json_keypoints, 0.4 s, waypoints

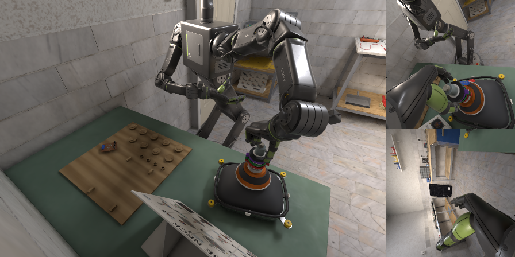R 14 257 244, -94 11 34, -12 80 -59, 96, tips 15 -12 123, 21 106 124, 4 106 125, -13 107 122, -28 104 102. L 254 628 247, 0 -1 -100, 34 94 -1, 57, tips 12 -12 124, 23 -85 126, 6 -83 126, -10 -43 56, -22 -42 51. Base. Camera 630 857 650, -40 -68 -62, -85 53 -3
{"right": {"points": [126.0, 244.7, 203.2, 21.0, 211.2, 278.1, 6.6, 303.6, 209.5], "thumb": [15.0, -12.1, 123.1], "index": [21.1, 105.7, 124.2], "middle": [4.0, 106.3, 125.3], "ring": [-12.5, 106.7, 121.6], "little": [-28.1, 104.4, 102.2]}, "left": {"points": [253.4, 629.0, 367.1, 266.9, 663.9, 246.8, 240.8, 591.4, 247.5], "thumb": [11.7, -11.8, 124.3], "index": [22.9, -85.2, 125.5], "middle": [5.7, -82.6, 125.8], "ring": [-10.2, -42.6, 55.8], "little": [-21.8, -41.6, 51.3]}, "base": [0.0, 0.0, 0.000]}

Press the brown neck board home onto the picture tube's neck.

{"right": {"points": [126.8, 243.3, 203.4, 21.9, 209.7, 278.4, 7.4, 302.2, 209.8], "thumb": [14.9, -12.0, 123.1]}, "left": {"points": [275.5, 585.9, 436.5, 289.5, 635.7, 316.0, 262.9, 533.6, 317.0], "thumb": [14.6, 2.9, 124.7], "index": [23.9, -97.2, 125.5], "middle": [6.7, -97.3, 125.0], "ring": [-10.1, -41.1, 62.4], "little": [-21.8, -40.3, 55.7]}, "base": [0.0, 0.1, -0.001]}
